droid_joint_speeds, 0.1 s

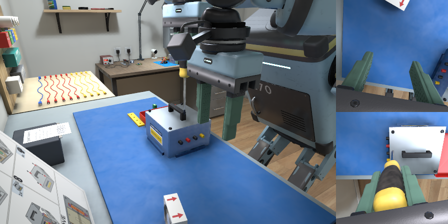R joints 152 3 -92 69 -61 99 54, 501 30 271, 2 2 -100, 23 -97 -1, 29. L joints 149 36 -103 83 -68 96 -133, 560 224 201, -1 -1 -100, 1 -100 1, 55. Torso joints 357. Base. Camera 779 472 365, -42 -81 -40, -88 47 -1

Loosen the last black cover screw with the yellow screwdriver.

[0.11, -0.15, -0.32, -0.36, 0.18, -0.06, 1.63, 1.00, 0.01, 0.00, 0.00, -0.01, 0.00, 0.01, 0.00, 0.50, -0.006, 0.000, 0.000, 0.00]
